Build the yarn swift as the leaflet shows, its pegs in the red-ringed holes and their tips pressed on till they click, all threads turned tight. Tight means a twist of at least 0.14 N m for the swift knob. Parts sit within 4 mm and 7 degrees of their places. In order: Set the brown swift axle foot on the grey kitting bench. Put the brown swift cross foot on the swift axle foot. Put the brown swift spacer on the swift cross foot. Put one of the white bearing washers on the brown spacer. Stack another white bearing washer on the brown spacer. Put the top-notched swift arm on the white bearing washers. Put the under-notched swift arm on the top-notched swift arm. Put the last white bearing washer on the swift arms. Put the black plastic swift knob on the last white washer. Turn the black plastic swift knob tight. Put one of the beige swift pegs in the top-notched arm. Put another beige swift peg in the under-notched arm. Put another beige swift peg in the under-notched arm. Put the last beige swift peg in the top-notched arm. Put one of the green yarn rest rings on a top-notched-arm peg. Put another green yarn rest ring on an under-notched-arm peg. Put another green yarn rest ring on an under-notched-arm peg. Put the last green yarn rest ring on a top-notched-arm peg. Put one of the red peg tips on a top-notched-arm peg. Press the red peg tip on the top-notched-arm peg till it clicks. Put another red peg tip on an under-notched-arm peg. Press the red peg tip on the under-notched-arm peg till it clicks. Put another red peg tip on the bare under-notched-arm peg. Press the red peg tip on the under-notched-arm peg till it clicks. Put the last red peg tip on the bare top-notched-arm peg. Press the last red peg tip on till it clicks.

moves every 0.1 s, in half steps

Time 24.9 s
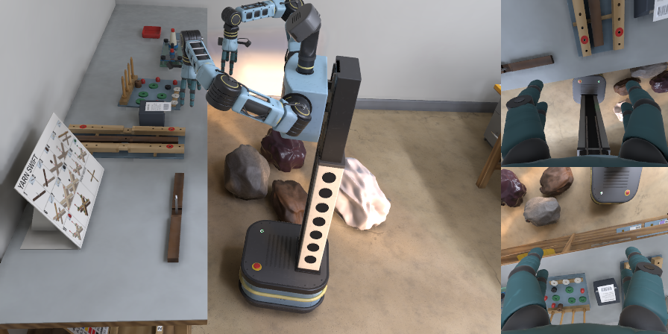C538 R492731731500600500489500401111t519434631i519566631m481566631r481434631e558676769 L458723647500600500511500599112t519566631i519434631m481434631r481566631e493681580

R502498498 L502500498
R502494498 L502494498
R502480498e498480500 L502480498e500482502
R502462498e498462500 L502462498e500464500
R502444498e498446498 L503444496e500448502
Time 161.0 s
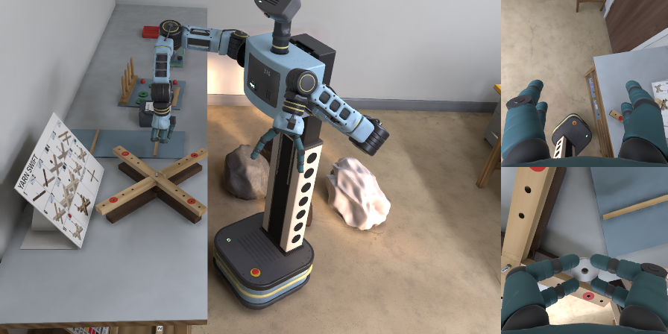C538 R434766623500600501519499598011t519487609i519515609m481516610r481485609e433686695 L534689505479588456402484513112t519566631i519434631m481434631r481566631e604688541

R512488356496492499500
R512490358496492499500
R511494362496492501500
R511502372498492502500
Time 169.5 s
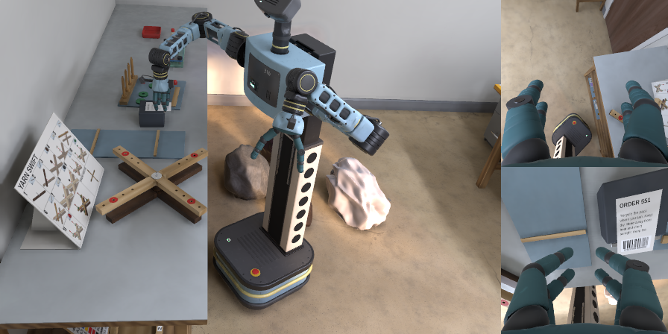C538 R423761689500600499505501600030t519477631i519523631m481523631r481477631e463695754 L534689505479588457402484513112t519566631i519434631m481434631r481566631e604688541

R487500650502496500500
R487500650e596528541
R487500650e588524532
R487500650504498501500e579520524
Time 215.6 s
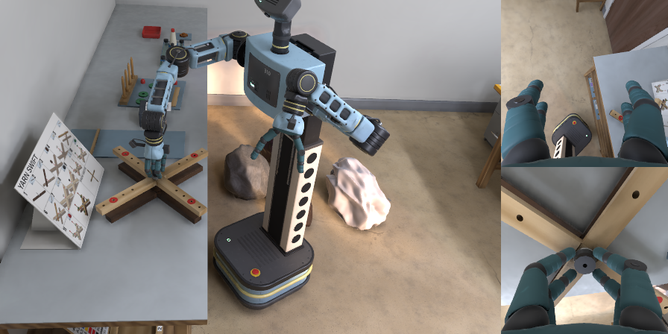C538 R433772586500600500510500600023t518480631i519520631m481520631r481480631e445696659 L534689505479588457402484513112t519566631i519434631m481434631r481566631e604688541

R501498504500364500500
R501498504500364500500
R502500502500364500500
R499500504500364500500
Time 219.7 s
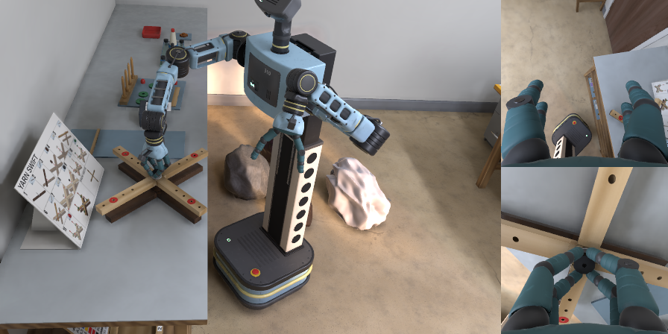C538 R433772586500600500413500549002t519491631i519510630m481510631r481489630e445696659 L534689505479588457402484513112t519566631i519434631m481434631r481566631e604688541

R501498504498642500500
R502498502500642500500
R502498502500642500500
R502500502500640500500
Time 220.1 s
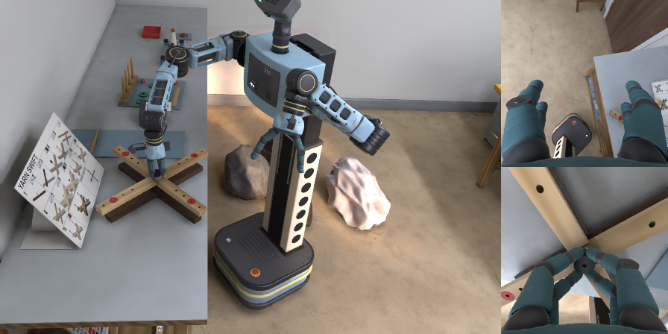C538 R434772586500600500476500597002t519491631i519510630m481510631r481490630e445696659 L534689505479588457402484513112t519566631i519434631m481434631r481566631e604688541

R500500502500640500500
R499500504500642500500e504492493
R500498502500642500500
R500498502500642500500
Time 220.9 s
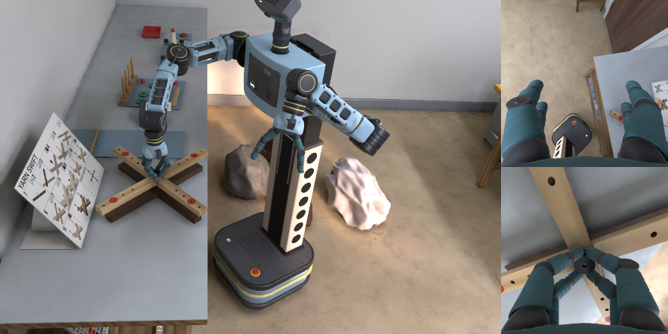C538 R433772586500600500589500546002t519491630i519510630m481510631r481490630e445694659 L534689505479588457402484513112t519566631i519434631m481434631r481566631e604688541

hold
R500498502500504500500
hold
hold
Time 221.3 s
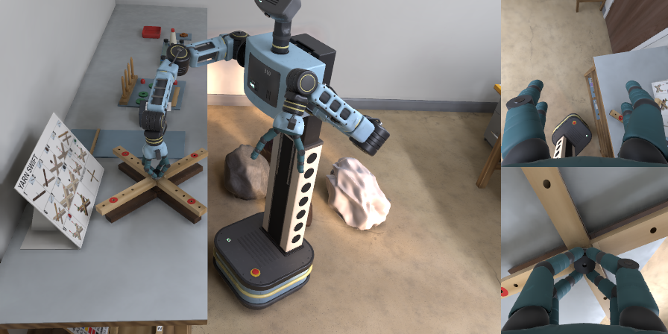C538 R433772586500600500591500543002t519491630i519510630m481510631r481490630e445694658 L534689505479588457402484513112t519566631i519434631m481434631r481566631e604688541

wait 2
Rt499502498i500495497m500493496r500505497
Rt499495500i500503500m500503499r500497500
Rt500489501i500509501m500509500r500491501
Rt500489501i500509501m500510501r500490501
Rt500490501i500509501m500509501r500491501
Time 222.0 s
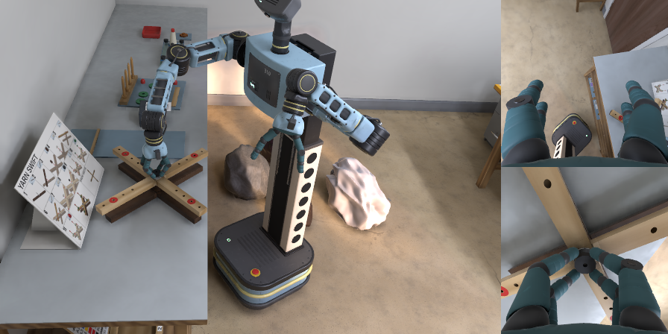C538 R433772586500600500591500543018t519483631i519517631m481516631r481484631e445694658 L534689505479588457402484513112t519566631i519434631m481434631r481566631e604688541

R501500504t500497500i500505500r500496500
Ri500501500m500501500r500499500
R501500504500498500500
R501498504500484500500
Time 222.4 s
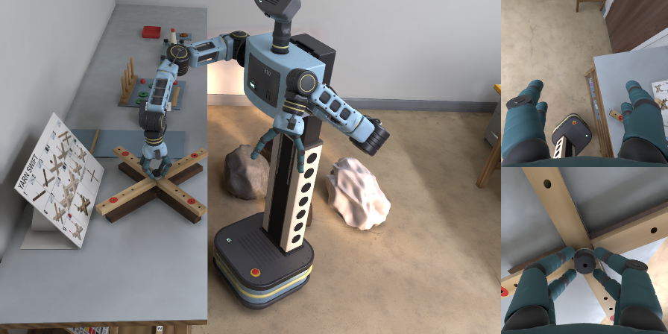C538 R433772586500600500590500543025t519479631i519521631m481521631r481480631e445694658 L534689505479588457402484513112t519566631i519434631m481434631r481566631e604688541

R502498502500468500500
R502498502500446500500
R502498502500432500500
R501498504500432500500
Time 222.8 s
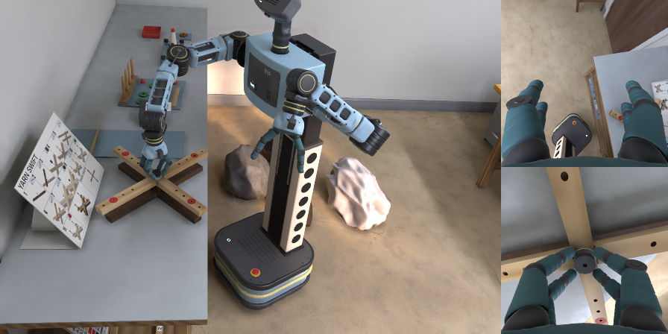C538 R433772586500600500577500564024t519479631i519520631m481520631r481480631e445694658 L534689505479588457402484513112t519566631i519434631m481434631r481566631e604688541

R501498504500442500500
R501498504498464500500
R502500502498482500500
hold
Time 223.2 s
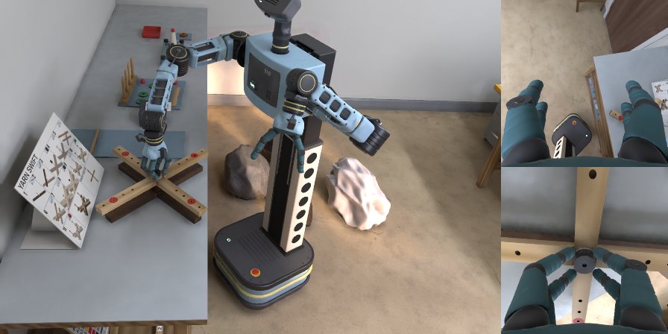C538 R433772586500600500558500582024t519479631i519520631m481520631r481480631e445694659 L534689505479588457402484513112t519566631i519434631m481434631r481566631e604688541

Rt500505500i500496500m500495500r500505500
hold
Rt500505500i500496500m500495500r500505500
Rt500505500i500496500m500495500r500505500
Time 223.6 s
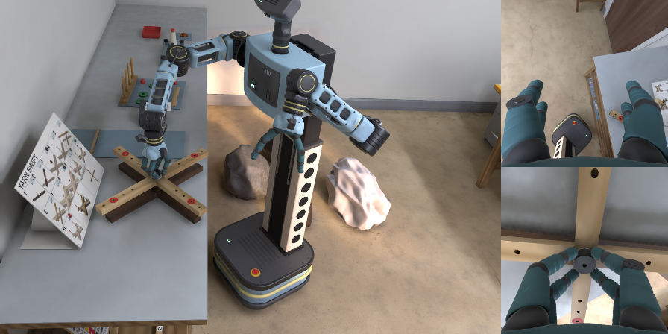C538 R434772586500600500557500582016t519484631i519517631m481516631r481484631e445694659 L534689505479588457402484513112t519566631i519434631m481434631r481566631e604688541

Rt500505500i500496500m500495500r500505500
R499498504t500505500i500496500m500495500r500505500
Rt500505500i500496500m500495500r500505500
Rt500506500i500498500m500494500r500501500
Rt500506500i500501500m500493500
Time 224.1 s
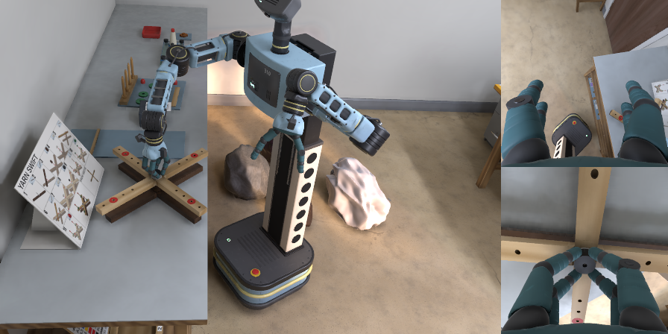C538 R433772586500600500557500582008t519489632i519513631m481513632r481488632e445694659 L534689505479588457402484513112t519566631i519434631m481434631r481566631e604688541

Rt500507499i500501500m500492499r500499499
Rt500504498i500497499m500494498r500504499
Rt499506497i500491497m500490495r500510497
Rt499509495i500486495m500485493r500514495
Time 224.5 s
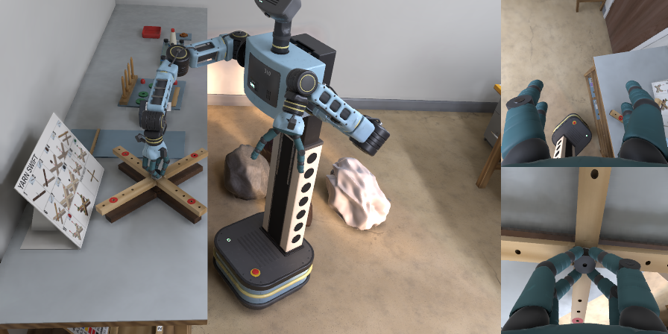C538 R433772586500600500557500582005t519491632i519513631m481511633r481489631e445694659 L534689505479588457402484513112t519566631i519434631m481434631r481566631e604688541

Rt499510495i500486494m500484492r500514494
R501498504500502500500
R501498504500514500500
R501498504500534502500
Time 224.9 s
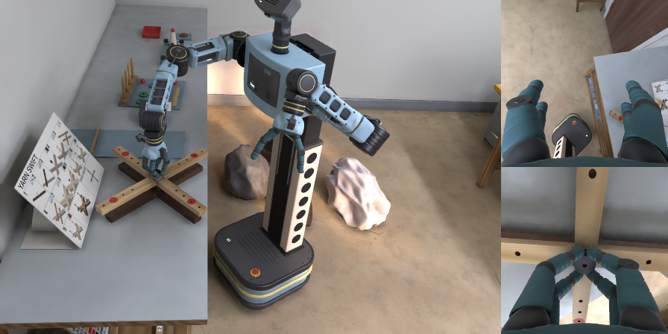C538 R433772586500600500561500580002t519492631i519511630m481510632r481490631e445694659 L534689505479588457402484513112t519566631i519434631m481434631r481566631e604688541

R502500502500560502500
R502500502500582500500
R502500502500598500500
R501500504500604500500
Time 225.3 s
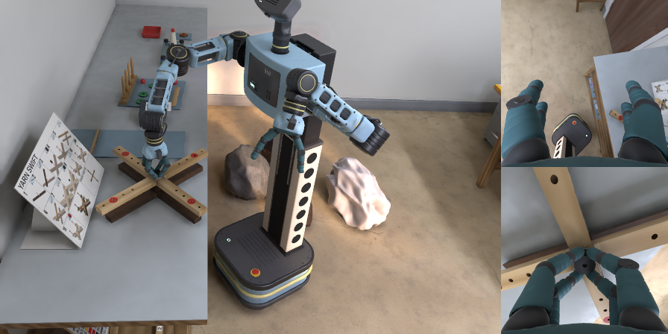C538 R433772586500600500590500544002t519492631i519511630m481510632r481491631e445694659 L534689505479588457402484513112t519566631i519434631m481434631r481566631e604688541

R501500504500606500500
R501500504500604500500
R501502504500588500500
R502502502500568500500e506496491
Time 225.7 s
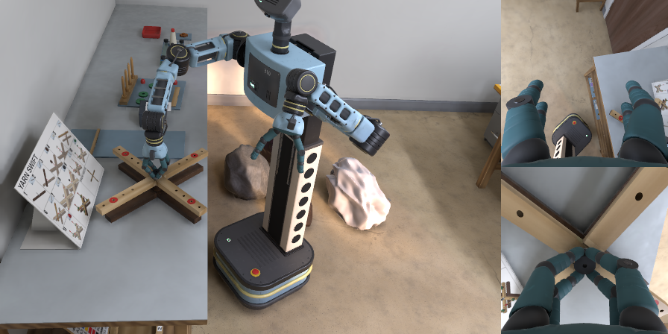C538 R433772586500600500600500490001t519492631i519509630m481510632r481492630e445694659 L534689505479588457402484513112t519566631i519434631m481434631r481566631e604688541

R502502502500542500500
R500500502
R499500504500510500500
hold
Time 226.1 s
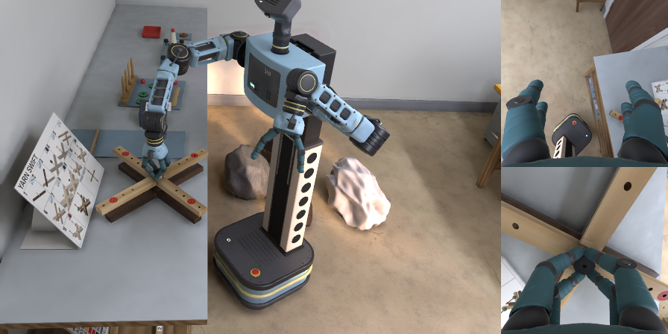C538 R434772586500600500598500478000t520492631i519507629m481510632r481493630e446693658 L534689505479588457402484513112t519566631i519434631m481434631r481566631e604688541

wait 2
Rt499507497i500494498m500487494r500507497
Rt499498499i500502500m500497497r500498499
Rt499489500i500511502m500507499r500489501
Rt499487501i500514502m500510500r500485502
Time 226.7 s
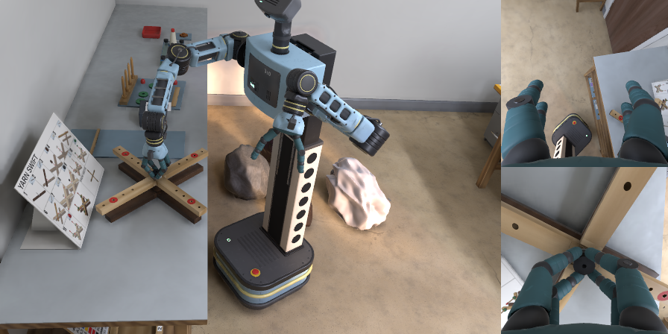C538 R433772586500600500598500478006t519487631i519510629m481513631r481491629e446693658 L534689505479588457402484513112t519566631i519434631m481434631r481566631e604688541

Rt499487500i500516502m500511500r500484502
Rt499493500i500515502m500509500r500485502
Rt500498500i500507501m500504500r500494501
Ri500501500m500501500r500499500
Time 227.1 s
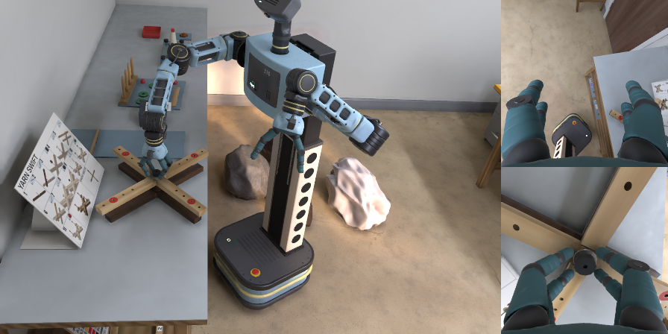C538 R433772586500600500597500477030t519478631i519524631m481523631r481476631e446693658 L534689505479588457402484513112t519566631i519434631m481434631r481566631e604688541

R502498502i500498500m500499500r500502500
hold
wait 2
R502468502
R499438506
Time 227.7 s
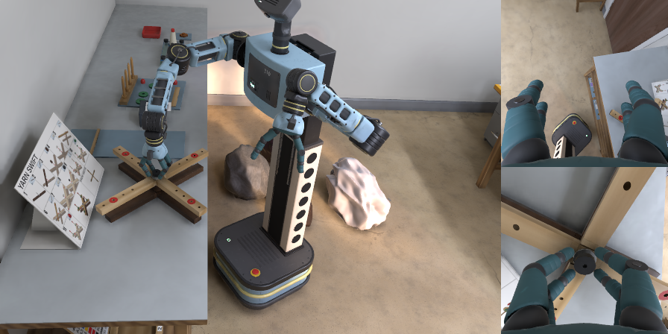C538 R433771586500600500597500477027t519478631i519522631m481522631r481478631e445692658 L534689505479588457402484513112t519566631i519434631m481434631r481566631e604688541

R491414527504498501500
R479410555508494502500
R464430587514488501500
R453456613518486502500
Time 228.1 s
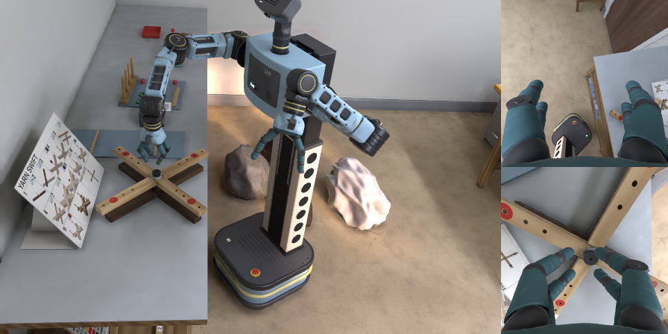C538 R431758593499600503598502479027t519478631i519522631m481522631r481478631e442684665 L534689505479588457402484513112t519566631i519434631m481434631r481566631e604688541

R446478628520484502500
R445490636522484502500
R444494638522482502500
R446494636522482502500
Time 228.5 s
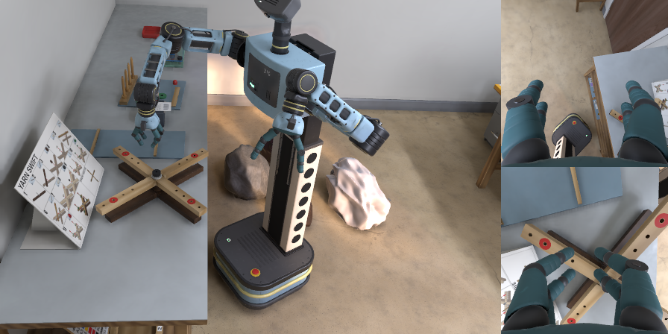C538 R422755614496599514599505489027t519478631i519522631m481522631r481478631e437680679 L534689505479588457402484513112t519566631i519434631m481434631r481566631e604688541

R446494638524482503500e487482575
R445492636524482503500
R444494638524482503500
R444494638522484502500
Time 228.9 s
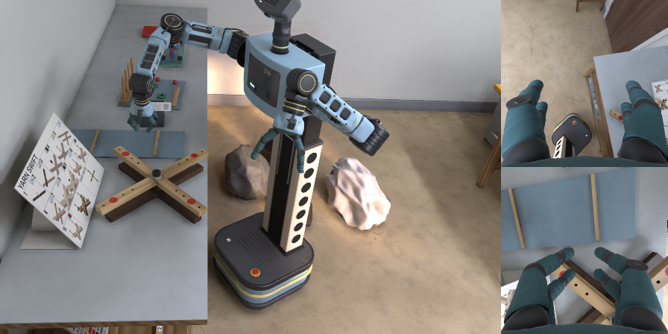C538 R412754636493596526600507500027t519478631i519522631m481522631r481478631e435677693 L534689505479588457402484513112t519566631i519434631m481434631r481566631e604688541

R444494638522484504500
R444494638522482504500e502508582
R444494638524482505500e506512581
R444494638524482503500e509514577
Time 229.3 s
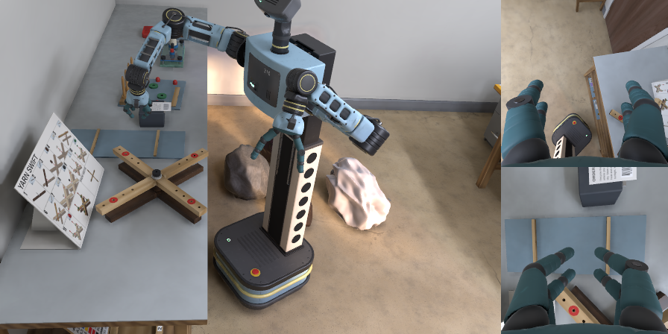C538 R403753658488593536599509511027t519478631i519522631m481522631r481478631e435677707 L534689505479588457402484513112t519566631i519434631m481434631r481566631e604688541

R446494638524482503500e513524580
R446494638524484505500
R446496638524484505500
R444494638524482505500e524528574
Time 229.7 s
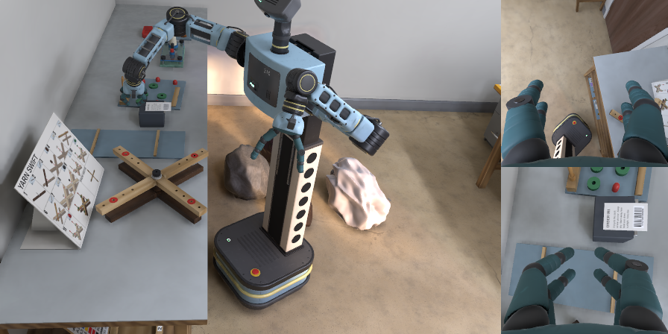C538 R394752681482587545597509521027t519478631i519522631m481522631r481478631e438681721 L534689505479588457402484513112t519566631i519434631m481434631r481566631e604688541

R444494638524482505500
R446494638524482505500
R446494638524482505500
R446494638524482505500
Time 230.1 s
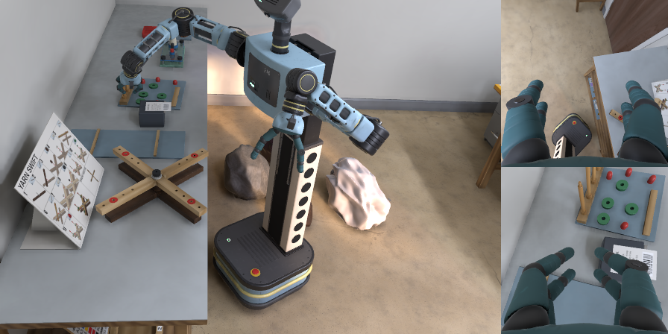C538 R384750703476581553594507532027t519478631i519522631m481522631r481478631e443685732 L534689505479588457402484513112t519566631i519434631m481434631r481566631e604688541

R446494636522482504500e534528556
R446494636522482504500e533532551
R446494638524482505500
R446494638524484505500
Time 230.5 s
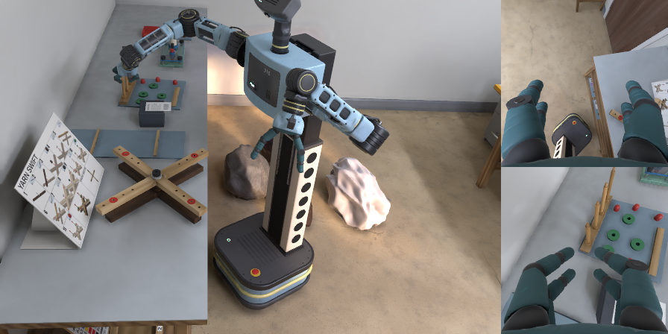C538 R375749725469574559591505542027t519478631i519522631m481522631r481478631e449689741 L534689505479588457402484513112t519566631i519434631m481434631r481566631e604688541

R448498637524484505500
R452504627522484504500
R464522597518486504500
R479536563
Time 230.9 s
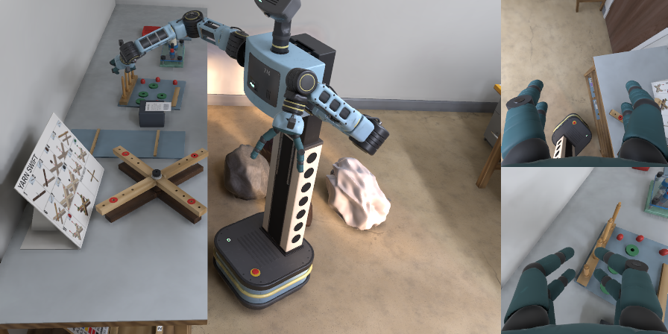C538 R367750746462566564587501550027t519478631i519522631m481522631r481478631e452692745 L534689505479588456402484513112t519566631i519434631m481434631r481566631e604688541

R489532533
R497520514
hold
hold
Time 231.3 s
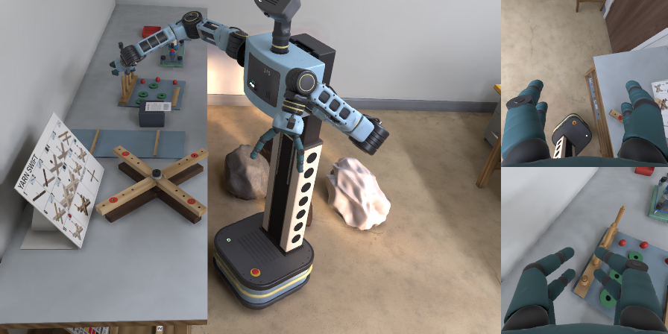C538 R365755749461565565586500552027t519478631i519522631m481522631r481478631e452693745 L533689505479588456402484513112t519566631i519434631m481434631r481566631e604688541

hold
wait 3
R502498498
hold
hold
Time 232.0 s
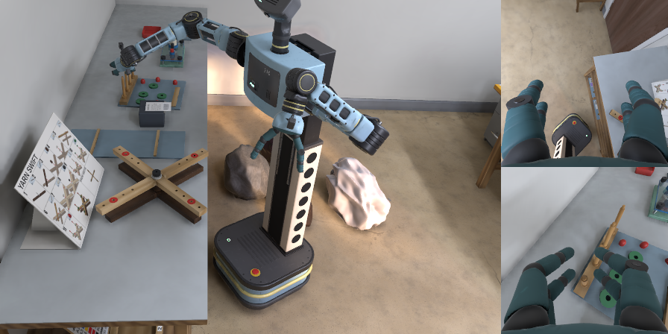C538 R365755749461565565586500552027t519478631i519522631m481522631r481478631e452693745 L534689505479588456402484513112t519566631i519434631m481434631r481566631e604688541

hold
R504516499
R505534497
R505544497
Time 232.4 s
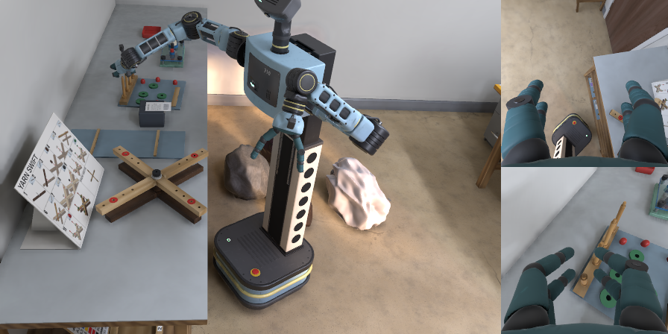C538 R366758749461564566586500552027t519478631i519522631m481522631r481478631e451693744 L534689505479588456402484513112t519566631i519434631m481434631r481566631e604688541

R503544496
R502536498
R502526500t500505500i500495500m500495500r500506500
R502516500
